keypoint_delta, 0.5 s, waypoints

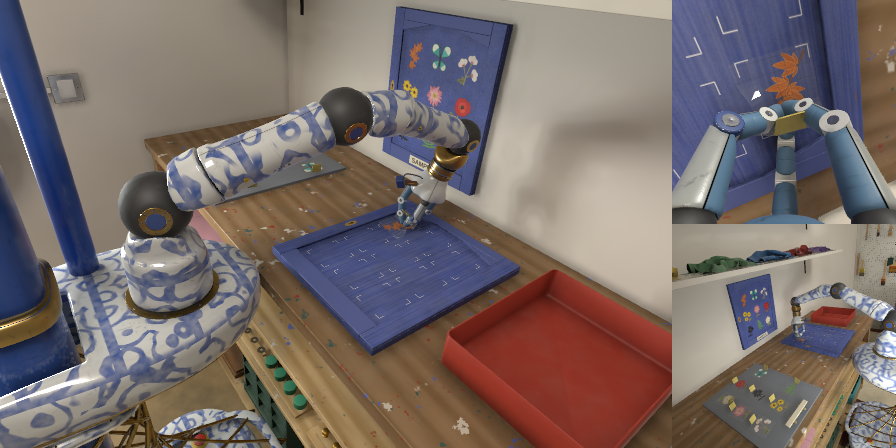R 197 562 920, -34 93 12, 15 -7 99, 0, tips 0 -6 145, 8 0 146, -4 5 146. Base. Camera 593, 2 53 85, 100 -3 0

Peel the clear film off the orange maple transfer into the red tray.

R491500521512502441518512483t500518489i473489480m524483479 B500500500
